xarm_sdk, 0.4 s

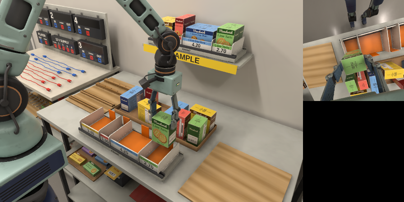R 424 -196 193, -1 0 -100, -2 100 0, 73. Base. Camera -111 -559 665, 67 52 -52, 61 -79 -1
arm.set_servo_cartesian([424.0, -196.3, 192.9, 179.9, -0.4, -178.9])
arm.set_gripper_position(449)
base.move(0.0, 0.0, 0.0)

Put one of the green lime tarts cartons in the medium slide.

arm.set_servo_cartesian([427.4, -197.5, 150.3, 179.9, -0.3, -178.9])
arm.set_gripper_position(428)
base.move(0.0, 0.2, 0.0)
